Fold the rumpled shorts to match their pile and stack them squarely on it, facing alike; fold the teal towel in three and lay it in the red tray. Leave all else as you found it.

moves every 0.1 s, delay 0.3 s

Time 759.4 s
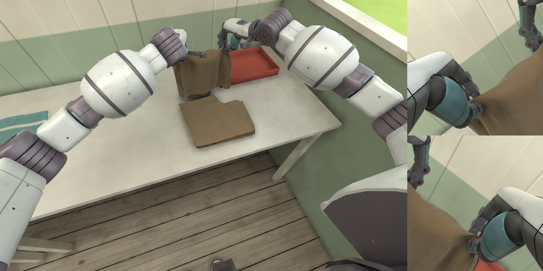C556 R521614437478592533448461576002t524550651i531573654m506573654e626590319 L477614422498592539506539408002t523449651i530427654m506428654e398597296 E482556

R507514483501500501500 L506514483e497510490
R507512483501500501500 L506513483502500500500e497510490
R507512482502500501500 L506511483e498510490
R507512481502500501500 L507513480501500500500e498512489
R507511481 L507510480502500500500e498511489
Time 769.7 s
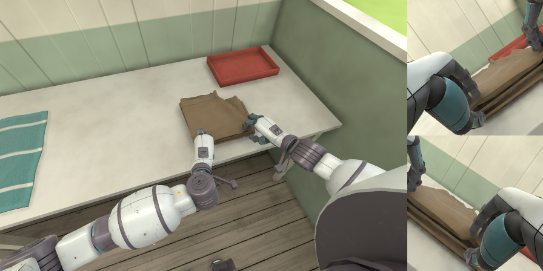C556 R548661362468582547454443568030t522533653i530583655m506583655e649609235 L501662347496582557506557418029t522466653i530417655m506416654e398638246 E482556

R503484490497500498500t500496500i500504500m500504500 L487485487496500499500t500503500i500497500m500498500
R502486492496501497500t500493500i500507500m500508500 L485486492495499499500t500507500i500493500m500493500
R502487494495501497500t500490500i500510500m500510500 L484487495494498500500t500510500i500490500m500490500e489492502
R501487495495501497500t500489500i500511500m500511500 L484487497494498500500t500511500i500489500m500489500e488491504
R501487496495501497500t500491500i500508500m500508500 L484487496494499500500t500509500i500492500m500491500
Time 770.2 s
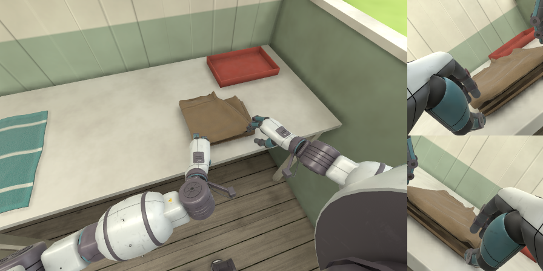C556 R550655355471585544453447571034t521531653i530585655m506585655e654601231 L497656338497585552506552415033t521469653i530415655m506416655e393637242 E482556

R501488495495502497500t500495500 L483487496494499500500i500495500
R501487495495501497500 L481487496494498499500
R501487496495501497500 L481488495494498499500
R500487497495501496500 L480488495494498500500e486490501
R501488498495502496500 L480488496494499500500e485488502
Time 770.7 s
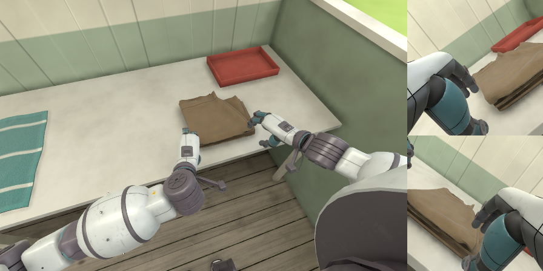C556 R551649352476590537452456576059t521518653i530598655m506598655e659592236 L488650335496590543508543410059t521482653i530402655m506402655e387632242 E482556

R500488498495502497500 L479487497494499500500e485488501
R500488498495501497500 L478487496494498499500e485488499
R500489498495501497500 L478489496494498499500
R500491499495501497500 L480491496495499500500
R500493500496501498500 L484493497496499500500
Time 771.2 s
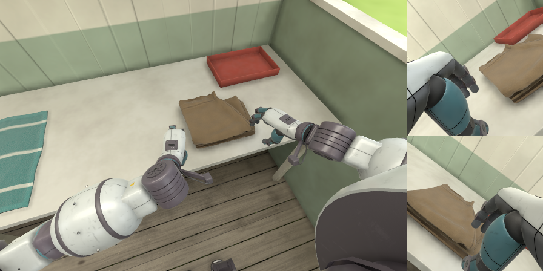C556 R552642350482594529452466581060t521518653i530598655m506598655e664584243 L477643332496594533511533406060t521482653i530402655m506402655e380627241 E482556

R499494501 L488494498497499500500
R500497500499500499500 L493496499
R500498500
hold
hold
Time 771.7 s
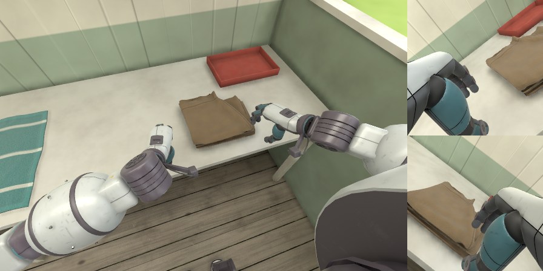C556 R552638350486596523452473583060t521518653i530598655m506598655e666577250 L469639330497597526513526404060t521482653i530402655m506402655e374622240 E482556

hold
E508499
E530496
E562493
E596489
E625485
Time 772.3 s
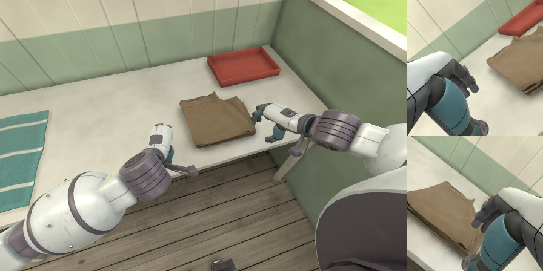C556 R553638349487596523453474584060t521518653i530598655m506598655e666576248 L470639331497597526512526404060t521482653i530402655m506402655e373622241 E483556

E645483
E653482
E648483
E631485
E603488
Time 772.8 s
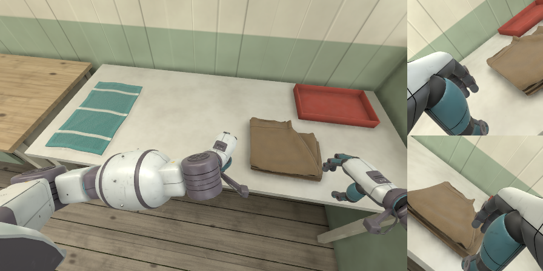C552 R607639302501596526504474596060t521518653i530598655m506598655e650577157 L526640331511597524460526412060t521482653i530402655m506402655e397623305 E515552

E568492
hold
hold
hold
hold
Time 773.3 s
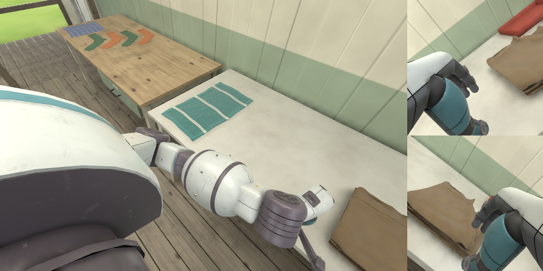C548 R628641230515596521557474578060t521518653i530598655m506598655e584579085 L577642298522597514418526449060t521482653i530402655m506402655e456624349 E548548

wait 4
B500502500
B500505500
B500507500
B500509500
B500512500
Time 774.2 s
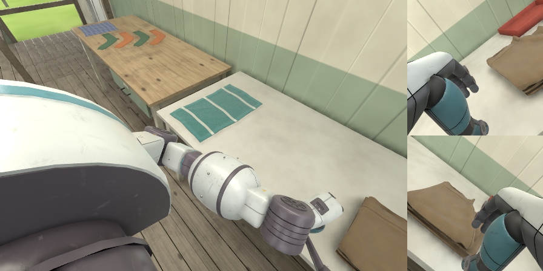C548 R628641225516596521559474576060t521518653i530598655m506598655e579579083 L579642296522597513416526452060t521482653i530402655m506402655e459625350 E550548

B500514500
B500516500
B501518500
B501520500
B500522500
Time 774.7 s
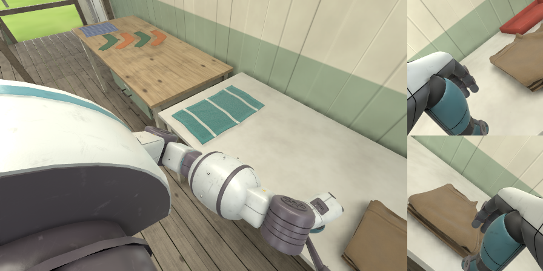C548 R628641225516596521559474576060t521518653i530598655m506598655e579579083 L579642296522597513416526452060t521482653i530402655m506402655e459625350 E550548

B500523500
B500525500
B501527500
B501529500
B501531500
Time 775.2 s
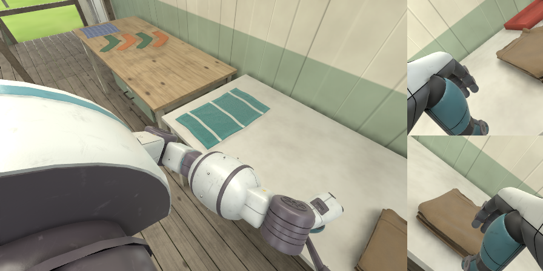C548 R628641225516596521559474576060t521518653i530598655m506598655e579579083 L579642296522597513416526452060t521482653i530402655m506402655e459625350 E550548

B500533500
B500534500
B500535500
B501536499
B501537499
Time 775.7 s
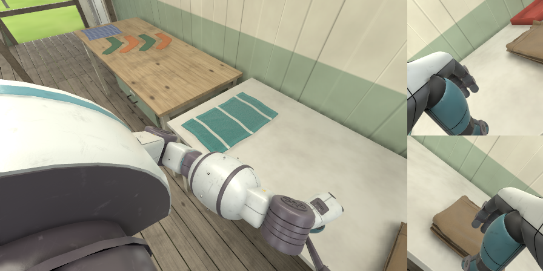C548 R628641225516596521559474576060t521518653i530598655m506598655e579579083 L579642296522597513416526452060t521482653i530402655m506402655e459625350 E550548

B501538500
B500540500
B500541500
B501541500
B501541500
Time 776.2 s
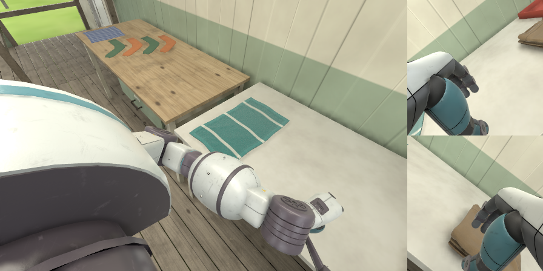C548 R628641225516596521559474576060t521518653i530598655m506598655e579579083 L579642296522597513416526452060t521482653i530402655m506402655e459625350 E550548

B501542500
B500542500
B500543500
B501543500
B501543500
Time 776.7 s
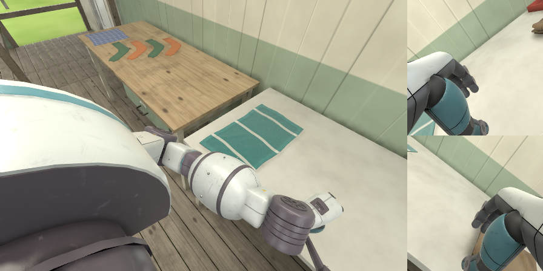C548 R628641225516596521559474576060t521518653i530598655m506598655e579579083 L579642296522597513416526452060t521482653i530402655m506402655e459625350 E550548

B501542500
B500542500
B501542500
B501541500
B501541500
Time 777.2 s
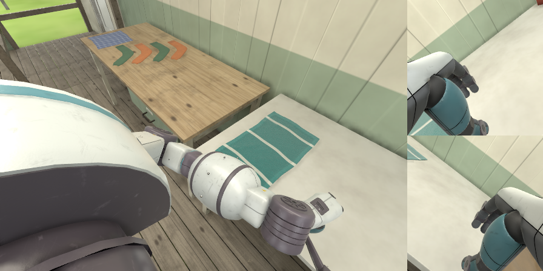C548 R628641225516596521559474576060t521518653i530598655m506598655e579579082 L579642295523597513416526452060t521482653i530402655m506402655e459625350 E550548

B500540500
B500539499
B501538499
B501537500
B500536500
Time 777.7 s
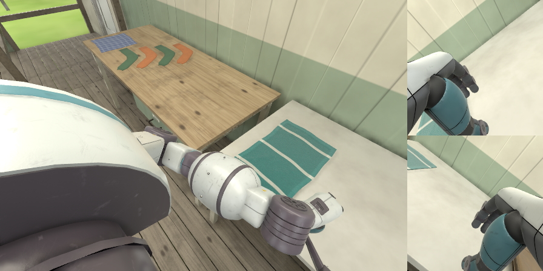C548 R628641225516596521559474576060t521518653i530598655m506598655e579579082 L579642295522597513416526452060t521482653i530402655m506402655e459625350 E550548

B500535500
B501533500
B501532500
B500530500
B500529500
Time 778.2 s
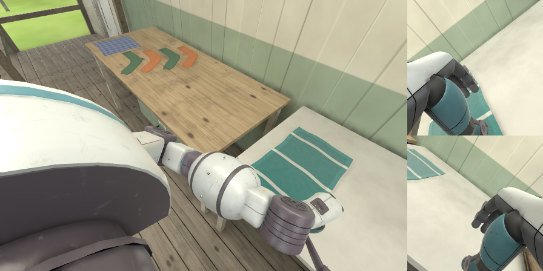C548 R628641225516596521559474576060t521518653i530598655m506598655e579579082 L579642295522597513416526452060t521482653i530402655m506402655e459625350 E550548

B500527500
B501525500
B501523500
B500521500
B500519500
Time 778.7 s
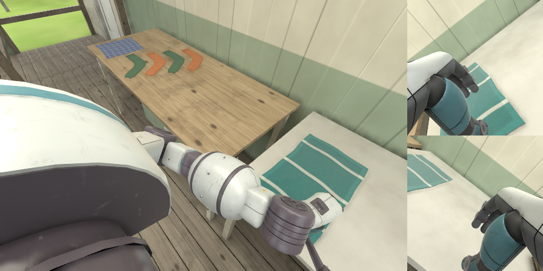C548 R628641225516596521559474576060t521518653i530598655m506598655e579579083 L579642296523597513416526452060t521482653i530402655m506402655e459625350 E550548

B500517500
B500515500
B500513500
B501511500
B501509500
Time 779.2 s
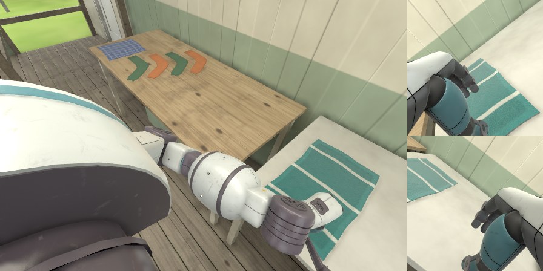C548 R628641225516596521559474576060t521518653i530598655m506598655e579579083 L579642296523597513416526452060t521482653i530402655m506402655e460625350 E550548

B500506500
B500504500
hold
hold
hold
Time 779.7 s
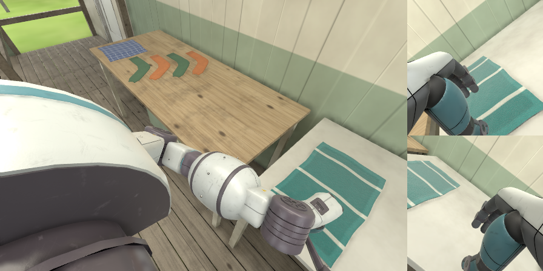C548 R628641225516596521559474576060t521518653i530598655m506598655e579579082 L579642295522597513416526452060t521482653i530402655m506402655e459624350 E550548

E493501
E472505
E439512
E405519
E378525
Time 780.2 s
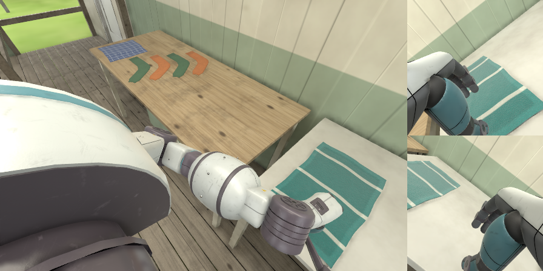C548 R628641226516596521559474576060t521518653i530598655m506598655e580579083 L579642296522597513416526451060t521482653i530402655m506402655e459625350 E550548

E366527
E370526
E390522
E424515
hold
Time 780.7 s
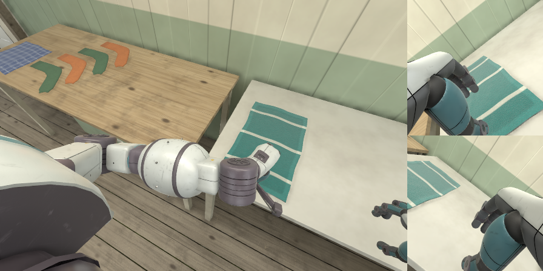C553 R616639285505596526518474595060t521518653i530598655m506598655e637577136 L541640326514597522447526419060t521482653i530402655m506402655e409623320 E523553

hold
hold
hold
hold
hold
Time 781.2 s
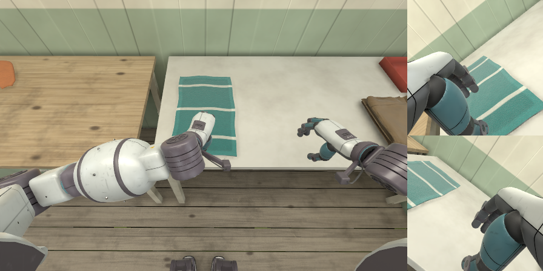C558 R586637328494596526480474594060t521518653i530598655m506598655e663575198 L501639336505597526483526405060t521482653i530402655m506402655e382621279 E500558

R499500500t500502500m500499500 Lt500498500i500501500
R493500501499500500500i500498500m500498500 L497500500499500500500i500502500m500502500
R486500503 L494500501
R479501505498501499500e505502527 L491501502498500500500
R475502505497501499500e505503533 L490502502497499500500
R474502506497501499500e498517529 L489502502497499501500
R473504505497501500500e485541517 L488503502497500501500
